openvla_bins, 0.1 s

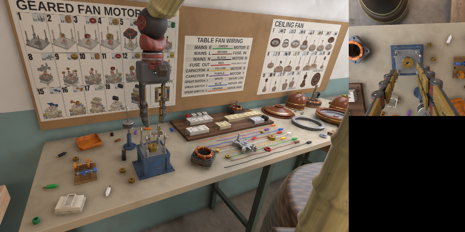R -68 6 625, -3 92 38, -91 13 -40, 42. Camera 459, 4 -91 -41

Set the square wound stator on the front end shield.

142 125 130 128 118 124 158
